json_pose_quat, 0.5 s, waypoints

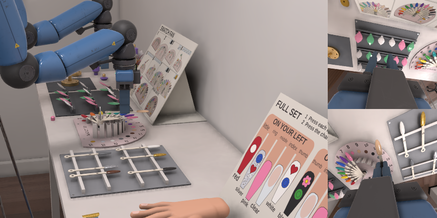R 457 -70 103, 0 -1 -100, -18 -98 1, 7. L 472 375 134, 1 0 -100, 0 -100 0, 31. Base. Camera 148 -1572 594, 26 92 -31, 96 -27 1
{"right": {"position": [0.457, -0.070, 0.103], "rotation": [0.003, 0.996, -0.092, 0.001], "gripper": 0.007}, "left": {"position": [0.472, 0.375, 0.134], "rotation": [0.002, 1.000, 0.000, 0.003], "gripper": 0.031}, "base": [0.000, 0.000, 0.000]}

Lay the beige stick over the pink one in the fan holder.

{"right": {"position": [0.451, 0.028, 0.095], "rotation": [0.000, 0.991, -0.137, 0.001], "gripper": 0.000}}
